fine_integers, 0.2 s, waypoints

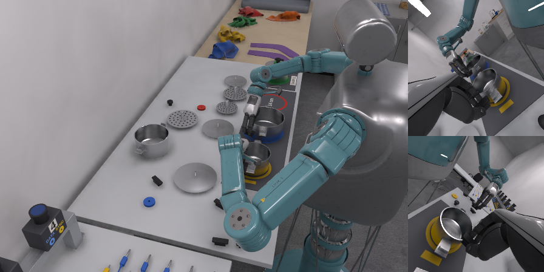R 405 -66 974, -1 17 -98, -10 98 17, 13, tips 15 31 124, 21 60 125, 4 59 125. L 350 122 968, 5 -16 -99, -26 95 -17, 13, tips 15 -33 124, 22 -61 125, 4 -61 126. Base. Camera -31 1001 1796, 42 -68 -60, -86 -52 0
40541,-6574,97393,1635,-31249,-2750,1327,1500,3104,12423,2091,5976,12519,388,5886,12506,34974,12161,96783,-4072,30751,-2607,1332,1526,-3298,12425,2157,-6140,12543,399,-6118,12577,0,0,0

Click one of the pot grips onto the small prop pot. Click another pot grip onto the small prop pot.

38058,-8304,97053,4187,-30756,-2709,23,1633,4406,12040,2042,5110,12236,414,5523,12333,33450,8998,96795,-3712,30905,-2658,13,1687,-4609,12010,2049,-5427,12299,405,-5673,12363,0,1,0
